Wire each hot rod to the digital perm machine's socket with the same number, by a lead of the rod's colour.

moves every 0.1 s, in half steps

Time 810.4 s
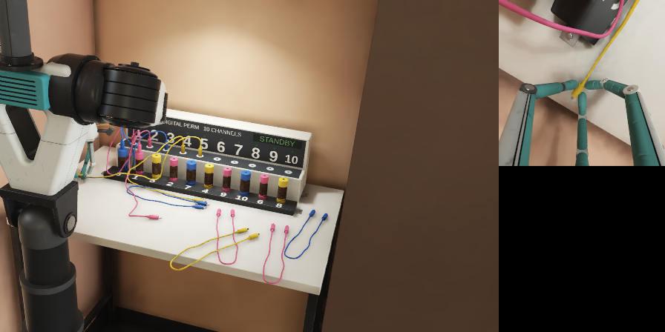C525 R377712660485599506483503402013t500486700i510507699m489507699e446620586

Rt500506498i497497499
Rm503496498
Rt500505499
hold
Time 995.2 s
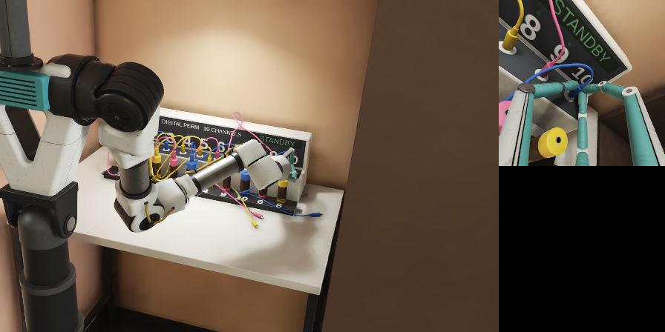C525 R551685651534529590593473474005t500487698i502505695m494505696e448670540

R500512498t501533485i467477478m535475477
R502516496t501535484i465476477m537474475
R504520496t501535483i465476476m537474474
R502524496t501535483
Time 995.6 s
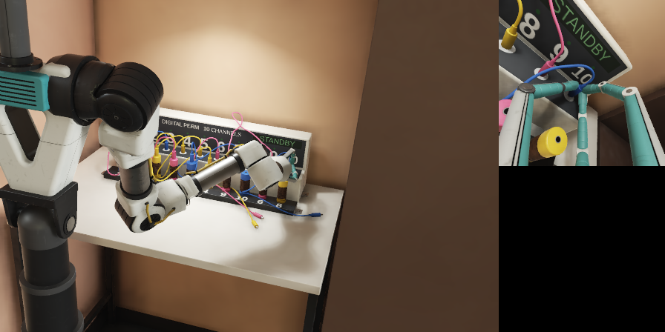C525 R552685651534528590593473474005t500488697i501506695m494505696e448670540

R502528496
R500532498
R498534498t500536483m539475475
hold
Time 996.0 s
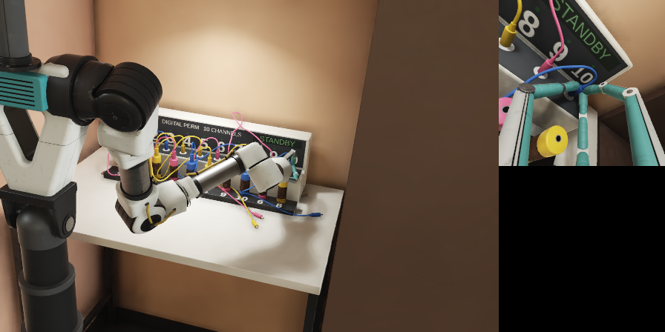C525 R552686651534527590592473473006t500489697i501507695m494506696e449671539

hold
hold
R498524498
R498516498
R496510500
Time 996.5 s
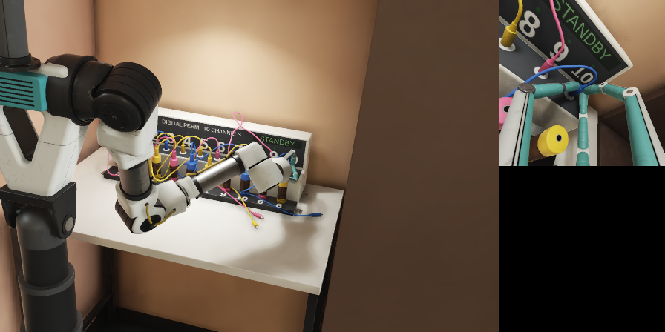C525 R552686651534528590593473473006t500489697i501507695m494507696e449671539

R496504500
R496504500
hold
hold
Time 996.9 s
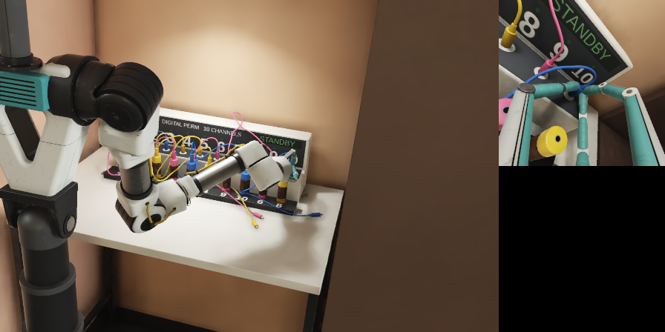C525 R552685651534529590593473474005t500489697i501507695m493506697e449671540

hold
R496510498
R494516499
R494522499
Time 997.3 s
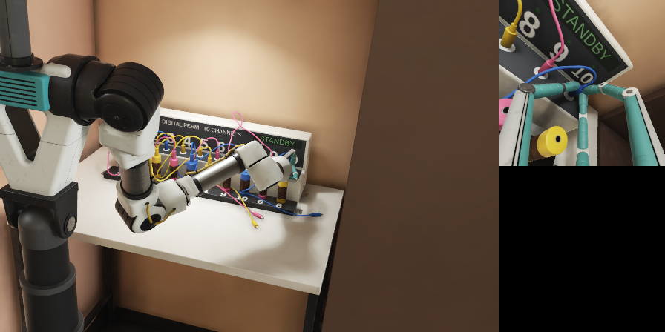C525 R552685651534529590593473474006t500489697i501507695m494507697e448671540

R494526499
R494532499
R496536500
hold
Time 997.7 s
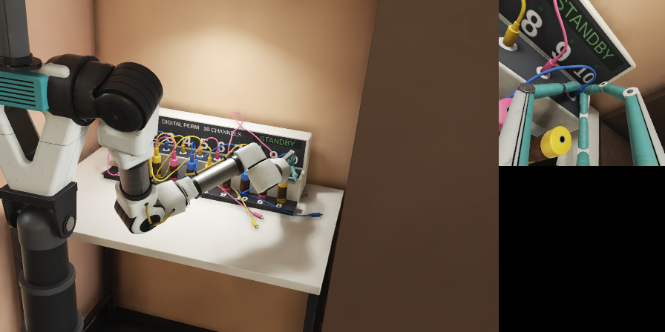C525 R552686651534528590592472473006t500489696i502508695m495507696e449671539

R498528498
hold
hold
R498512496t500532485i467475479m535475477
R498500496t500524490i476481486m526481485
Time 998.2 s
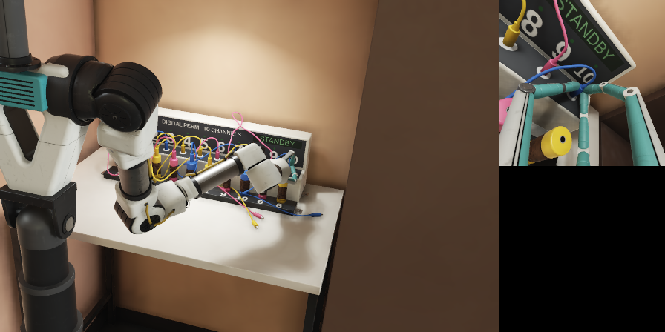C525 R551687651534528590592472474006t500489696i502507695m495507696e449671539

R498498498t500508497i491493496m509493496
Rt500499500i500501500m500501500
Ri501501500m500501500
Rt500499500i502501500m499501500
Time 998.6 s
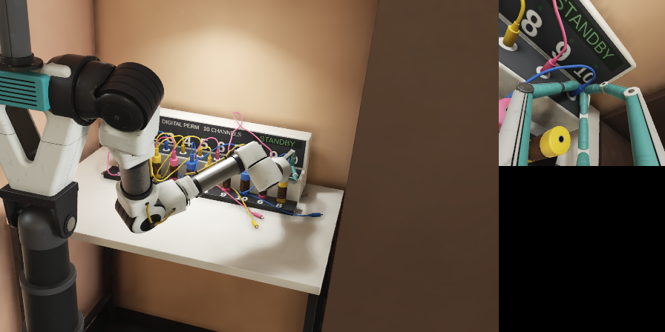C525 R552687651534529589593473474010t500487697i504509696m493508697e448671540

hold
R496496496
R495492490
R492486481
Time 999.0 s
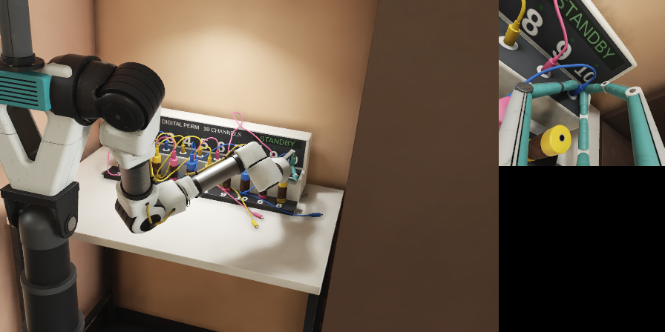C525 R552687651534530589593473474012t500486697i505510696m492509697e448671539

R485476465
R477466444t500499500i503501501m497501500e483516462
R467458417t500497501i507501502m494501501e480528430
R463454396498500498500t500496502i509501503m493501502e489538399
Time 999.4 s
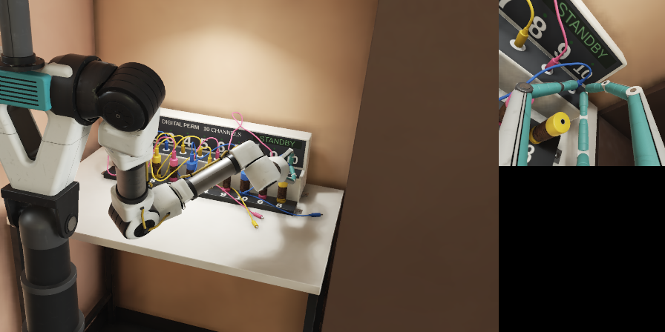C525 R549682643534530589593473474015t500485697i508510697m490509697e444673534

R467456393483496490500t500496502i508500503m494501502e502534404
R476462404464492481500
R489468421435480464500i503500501m498500501
R500476434410470454500t500499500
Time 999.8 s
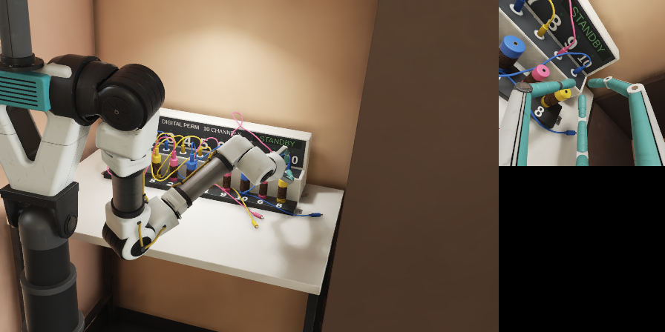C525 R544677626534542584590460484025t500481699i516510699m484510699e446678521

R510480435394458451500m499500500
R515482437388448454500
R519488441387438464500
R520494452392434473500
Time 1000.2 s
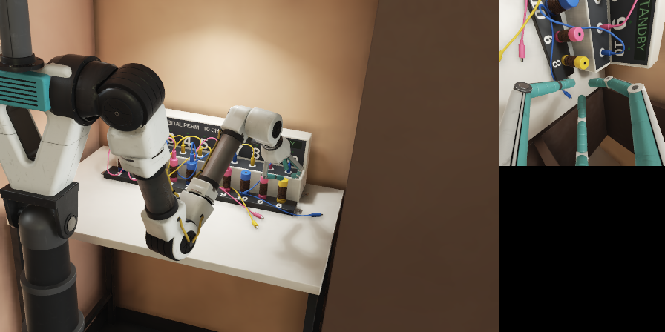C525 R546677614531578555573444539027t500480699i517510700m483510699e474675521

R523500464409440484500
R520504476430448492500
R517504485446456497500e603440515
R522514498452452496500e620430486
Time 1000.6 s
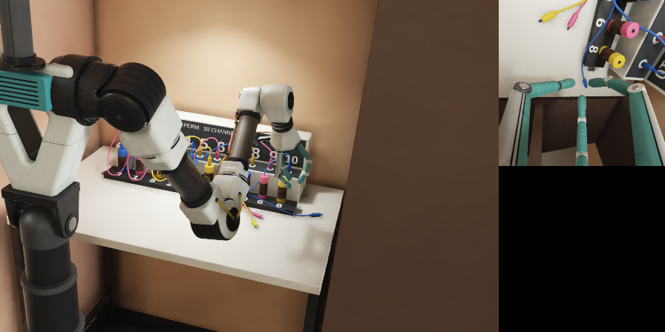C525 R550679607525594523549467581027t500480699i517510700m483510699e496665526

R545538516457442492500e620424480
R567568536459428490500
R583590559461420491500
R585596567465422491500
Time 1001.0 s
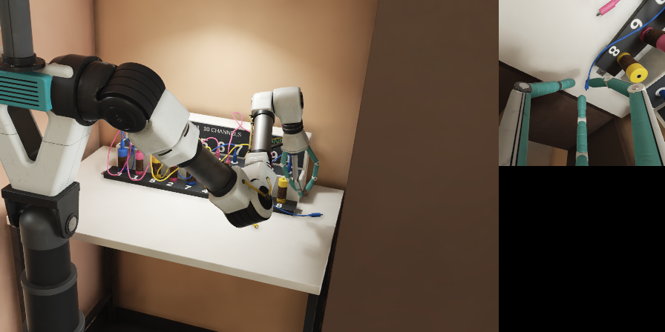C525 R557686610524597509519487597027t500480699i517510700m483510699e514652526

R569594560472436494500
R547584542482456496500
R522564524492476497500
R505544512
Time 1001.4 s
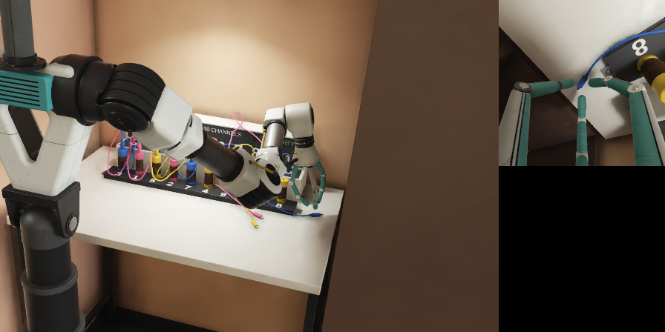C525 R570704619525597500483504598027t500480699i517510700m483510699e517645534

R498522504
R498508500
hold
hold
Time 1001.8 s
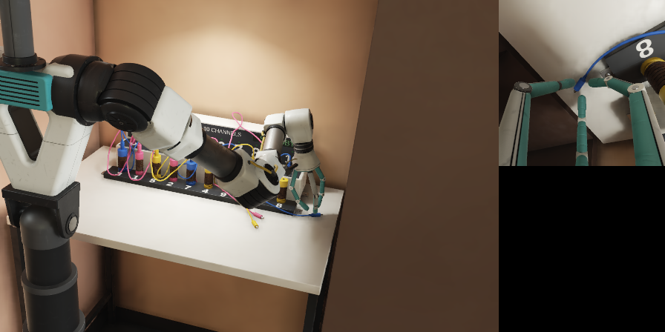C525 R570707620526597501482504598027t500480699i517510700m483510699e516645534

hold
R500504498
R502516498
R502532498
R500542500
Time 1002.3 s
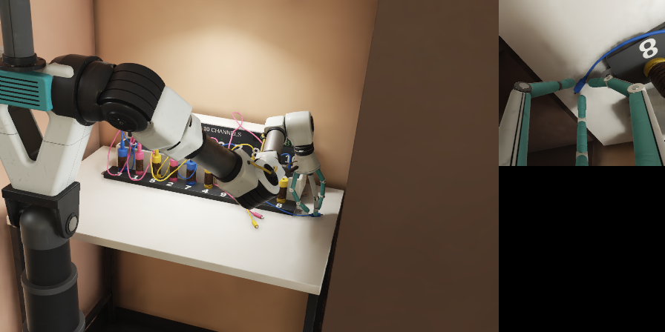C525 R571710620526597501482504598027t500480699i517510700m483510699e516646535

R498540498
R498532498t500502500i499499501m502499500
R498528496t500504500i501500502m504498500
Ri503500503
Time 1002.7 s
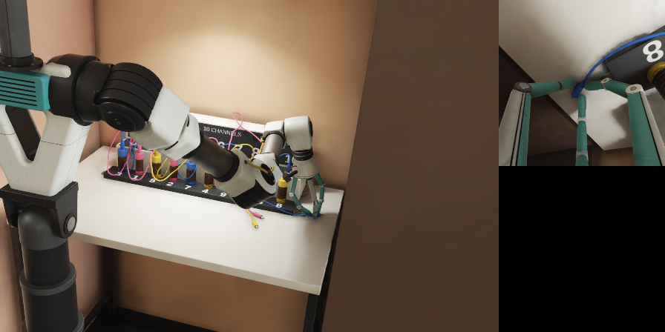C525 R570713620526596502482503598019t500481699i509507696m485509699e515646535

Rt500503501i503500503m504498500
Rm504497500
Rt500503501i502500503m504497500
R500526498t500504500i502499503m504497500
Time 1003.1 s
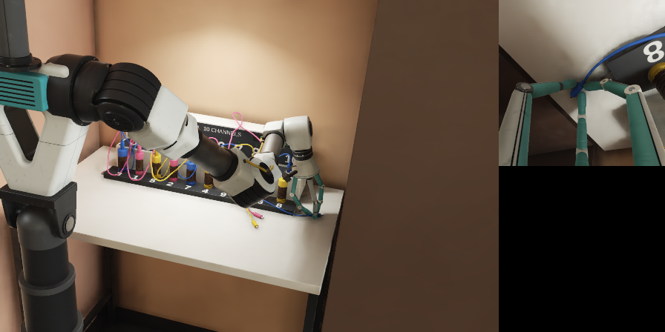C525 R570712620527596501482504598014t500482699i508506697m489506699e515646536

Rm504497500
Rt500504499i500498501m506497498
Rt500515495i487491495m519489491
Rt500526490i475484487m530482483
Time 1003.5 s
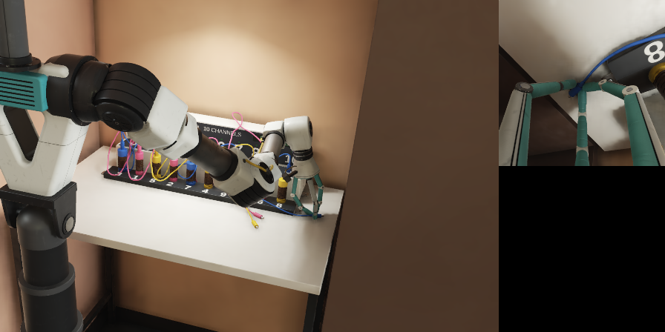C525 R571713620527596501482504598007t500483698i505504696m495504698e515646536

Rt500529489i472482484m532480481
hold
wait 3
R496520500
R496514500
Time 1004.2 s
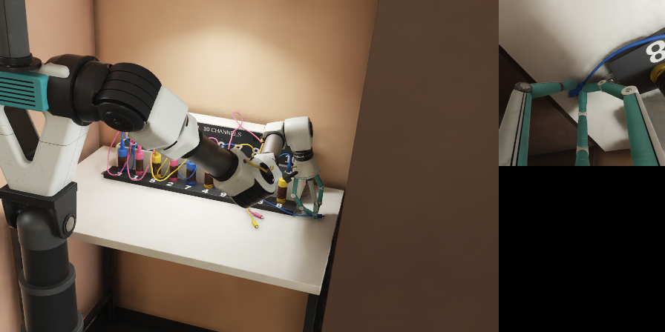C525 R571713620527596501482504598005t500485697i504504696m496504697e515646536

R496502500
R496484500
R496466500
R496454500502498500500
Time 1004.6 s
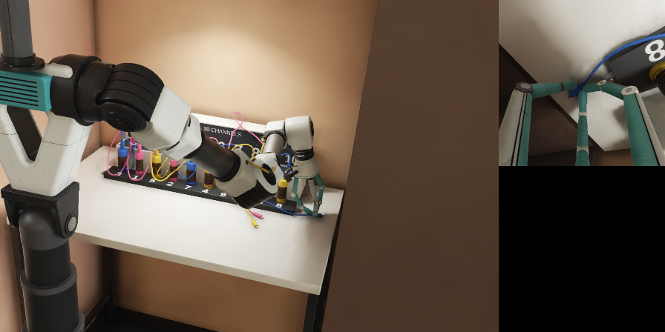C525 R571712620526597501482504598005t500485697i504504696m496504698e515646535

R496456498t500520493i481487490m522485487
R494470497t500518494i483488491m521486489
hold
hold
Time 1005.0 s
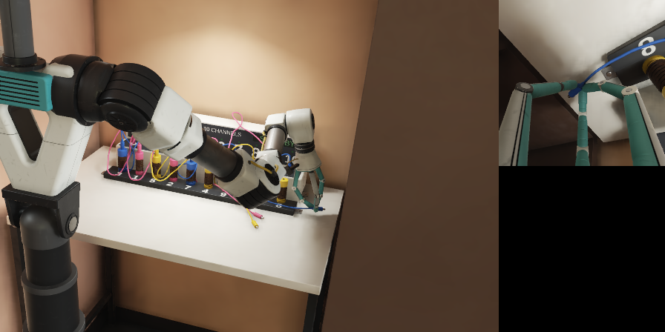C525 R571706620526597502481503598005t500485697i504504696m496504698e516645534

R498496498
hold
hold
hold
R491482483506510497500
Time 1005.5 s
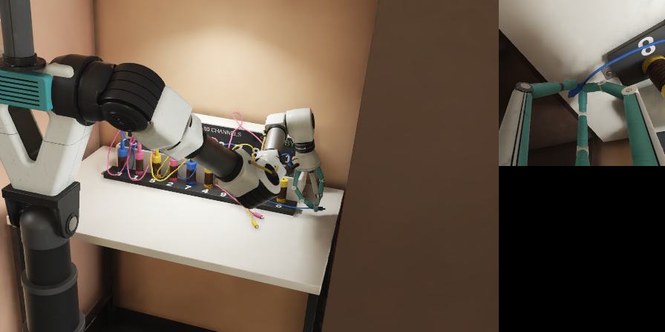C525 R571706620526597502481503598005t500485697i504504696m496504698e516645534

R487462463516520495500
R478430432531538493500
R468404405545552490500
R455386392555564491500t500520493i481487490m523485487
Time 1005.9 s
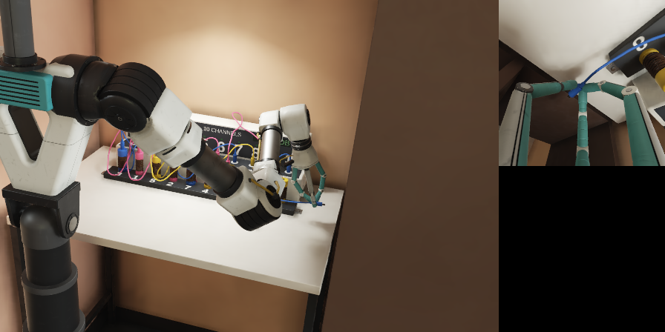C525 R568695610532594513503485599005t500485697i504504696m496504698e517651520

R441380397565570494500t500523492i478485488m526483485
R411390432572572498500t500526490i474483485m529481482
R382408476576574505500t500527489i473482484m531480481
R358432520576568509500
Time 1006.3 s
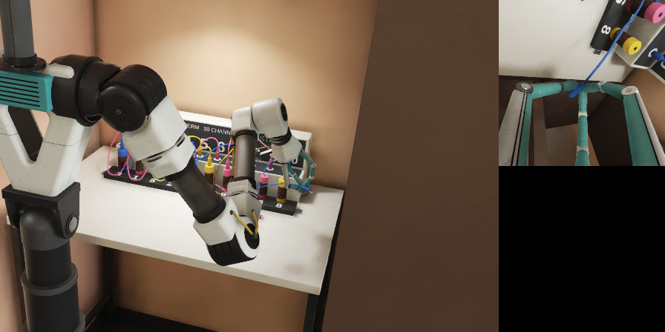C525 R554677601543583536540447575005t500485697i504504696m496504698e505665502

R347450551573562512500
R346462565571556516500
R347466571573552518500
R354468568571546520500t500520493i481487490m523484487
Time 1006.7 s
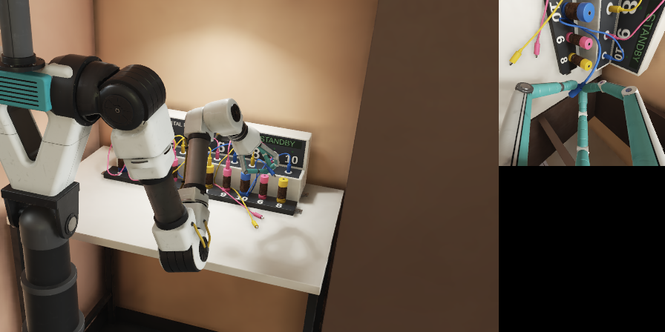C525 R529670613550569552564430531005t500485697i504504696m496504698e478677507

R364472565568540522500i481487491
R393478555566528524500t500518494i483488492m521485489
R428488548568518530500t500520493i481487490m523484487
R473504538578502545500t500523492i477485488m526482485e441508421
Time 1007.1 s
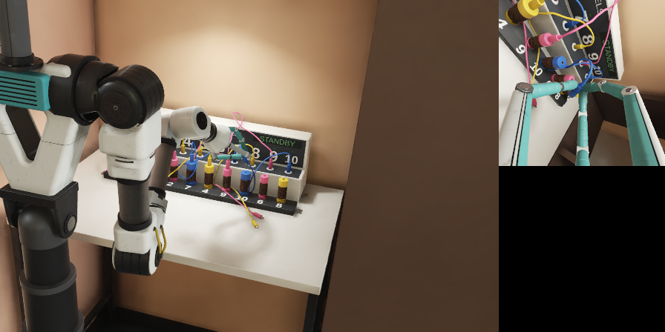C525 R513666623552555565575434496005t500485697i504504696m496505698e452680507

R503516534589490558500t500526490i474483485m529481482e481504394
R523526532587482562500t500527489i472482484m531480481e521502395
R531530533571480556500e545498420
R529538541545486536500i473482484e545498464
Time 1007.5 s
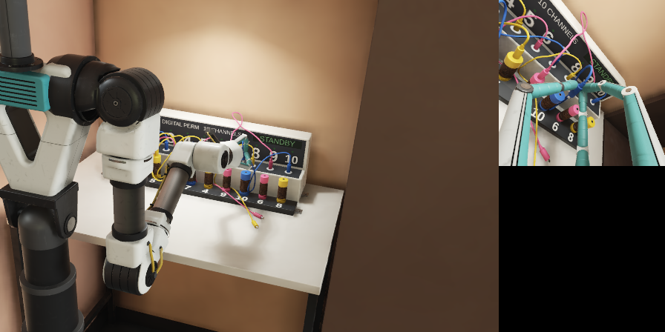C525 R514669632529529591594473479005t500486697i504505696m496505698e451681492

R522544546523492518500t500523491i477484487m527482484e534500501
R513540541t500518494i483488491m521485488
R505530531
R501516516
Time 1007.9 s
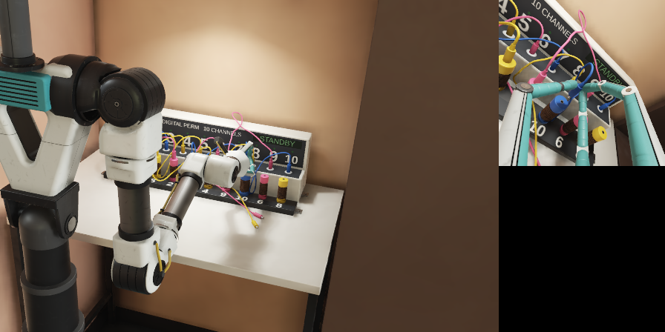C525 R516675638526525593596479479005t500485698i504505696m496505698e455681493

Rm521485489
hold
hold
R498504500502500500500
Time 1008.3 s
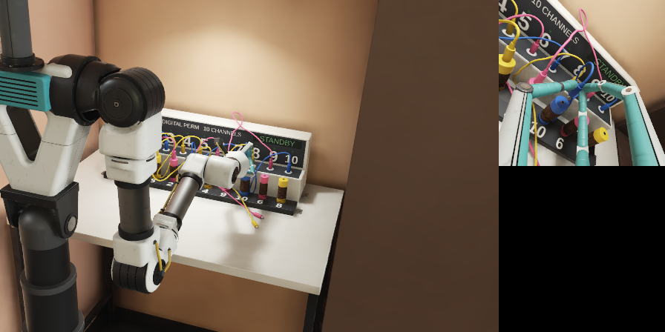C525 R516676639526525593596479479005t500485698i504505696m496505698e455681494

R498512500504500498500
R498522498
R498528498
R498528498
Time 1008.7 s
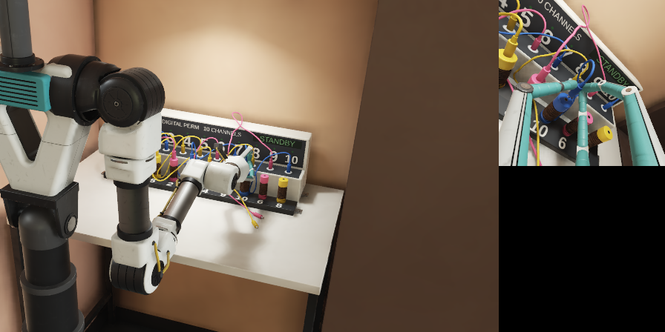C525 R516680639526523594595479479005t500485698i504505696m496505698e455681493

R498526498
R498518498
R498516498
R498512500500500500500t500521492i479485489m524483486
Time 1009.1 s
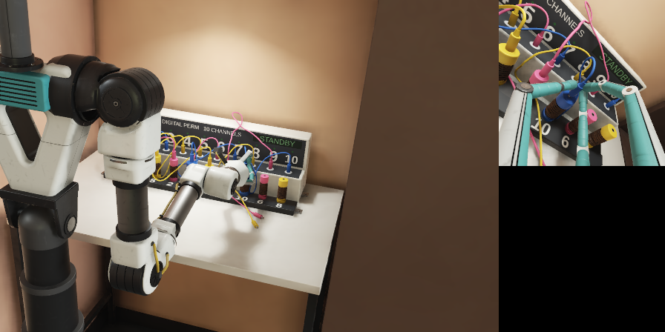C525 R516682639526522594595479479006t500485697i505505696m497505698e454681492

R498510500t500524491i475483486m527481484
Rt500527489i471481483m529479481
hold
hold
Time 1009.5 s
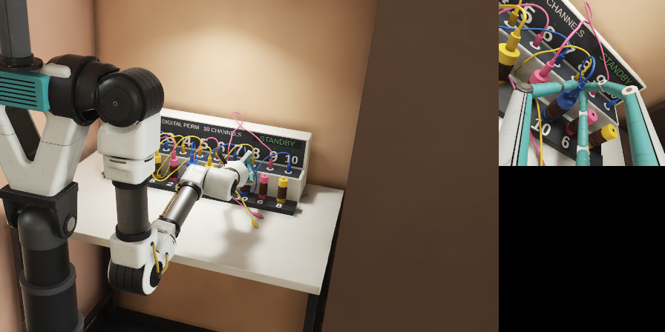C525 R516682639526522594595479479005t500485697i505505696m497505697e454681492

R502514498t500534485i463477476m537475474
R504518498t500536483i461476474m539473472
R504524496i460475473
R502528498
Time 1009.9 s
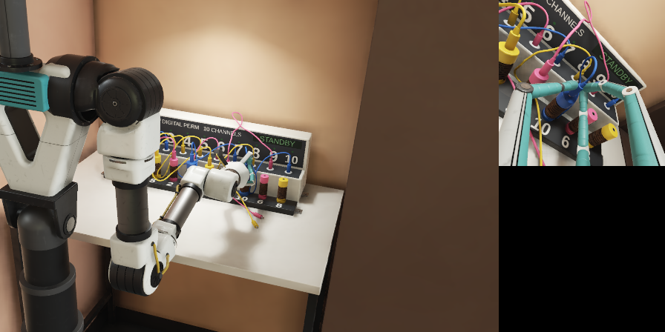C525 R517683639526521594595479479005t500486697i504505696m497505697e455681492

R500532498t500535484i461475474m540472471
R500534500
Rm540473471
R502532500
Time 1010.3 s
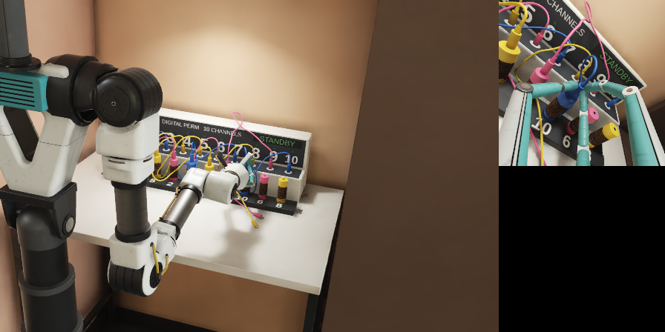C525 R517683639526520595595479478005t500487696i505506696m498505697e455681491

hold
hold
R502530500
R502532500
